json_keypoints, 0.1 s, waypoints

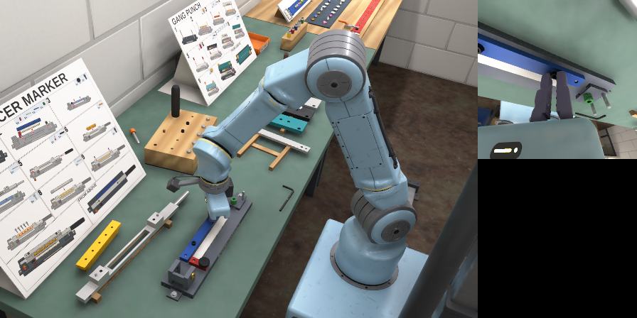R 425 116 900, 0 0 -100, 63 -78 0, 8. Base. Camera 85 862 1717, 28 -73 -62, -90 -42 9
{"arm": {"points": [425.5, 116.9, 1020.2, 416.2, 127.3, 900.2, 433.9, 105.5, 900.2]}, "base": [0.0, 0.0, 0.000]}

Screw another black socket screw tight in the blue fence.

{"arm": {"points": [423.1, 116.0, 1022.1, 419.7, 125.2, 902.1, 427.4, 106.7, 902.1]}, "base": [-0.2, 0.0, 0.000]}
